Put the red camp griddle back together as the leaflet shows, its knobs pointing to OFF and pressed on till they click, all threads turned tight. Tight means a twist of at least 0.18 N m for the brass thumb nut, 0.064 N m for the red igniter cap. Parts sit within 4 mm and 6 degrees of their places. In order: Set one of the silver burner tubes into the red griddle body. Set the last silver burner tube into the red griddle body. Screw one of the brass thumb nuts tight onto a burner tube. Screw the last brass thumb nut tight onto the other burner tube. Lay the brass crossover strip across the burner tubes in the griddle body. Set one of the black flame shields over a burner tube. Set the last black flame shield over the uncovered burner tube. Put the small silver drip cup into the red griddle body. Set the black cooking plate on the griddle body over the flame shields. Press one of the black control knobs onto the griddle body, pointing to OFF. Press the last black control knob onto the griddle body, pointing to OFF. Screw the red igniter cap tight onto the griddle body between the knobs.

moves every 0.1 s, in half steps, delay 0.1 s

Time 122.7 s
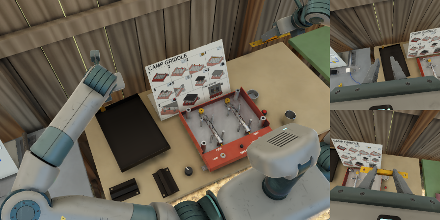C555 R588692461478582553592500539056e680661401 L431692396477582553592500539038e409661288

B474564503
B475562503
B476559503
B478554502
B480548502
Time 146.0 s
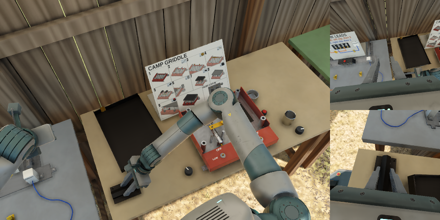C555 R440807355447582478463500593035e546716403 L393692357477582552591500540038e373662249

R596438524500536500500e603486521
R609440534500542500500e619498518
R615444540500546500500e622500513
R619452546500550500500e622504506
R619454552500552500500e620496501
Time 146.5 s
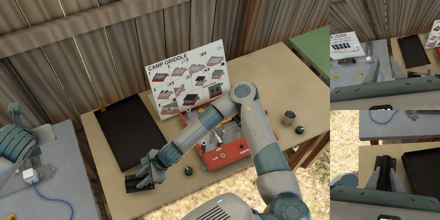C555 R461795362443582494490500600035e572714407 L394692357477582552591500540038e373662249

R617458563500552500500e622494496
R614462572500550500500e616486489
R607466584500550500500e615486485
R601466593500550500500e610482481
R597470598500550500500e606484476
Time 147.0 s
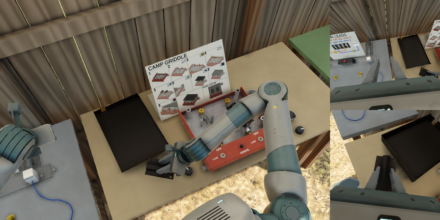C555 R484787377444582515527500596035e596712406 L394692357477582553591500540038e373663249

R597470600501548498500e600482474
R601476599501548498500e593486470
R604476596501548498500e592486467
R611480590500550500500e590496462
R615480585500550500500e593496459
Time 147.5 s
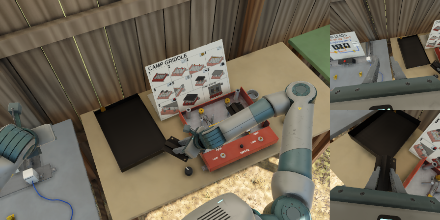C555 R504782398453582533558500582035e617709399 L394692357477582553591500540038e373662249

R619484580500552500500e585496458
R620486577500552500500
R619496576501552498500
R610502575501546498500
R595510571501538498500e546510469
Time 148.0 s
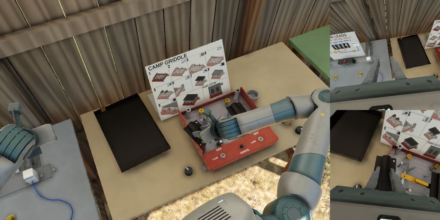C555 R526779413466582546581501558035e631709392 L394692357477582553591500540038e373662249

R576516564500528500500e536510473
R552516548502518501500e522508483
R533514532
R518508515
R509504505500502500500
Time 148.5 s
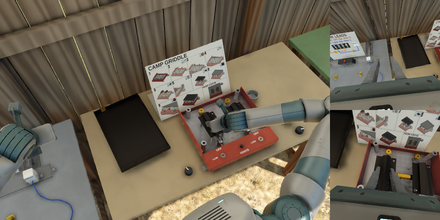C555 R540782426476582552591501541035e640711387 L394692357477582552591500540038e373662249

hold
hold
hold
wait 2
R499496497
R497496497
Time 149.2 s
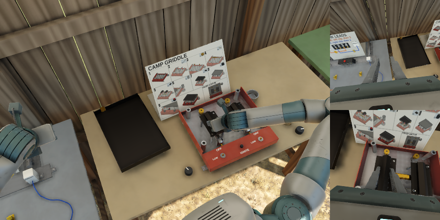C555 R541783427477582552591501540035e640711386 L394692357477582552591500541038e373662249

hold
hold
R501498496
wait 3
R501500498
R501502498
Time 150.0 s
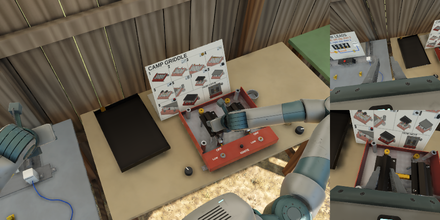C555 R541783427477582552591501540035e640711387 L394692357477582552591500541038e373662249

R503506499
R503508499
R503510499
R501510498
R501510498
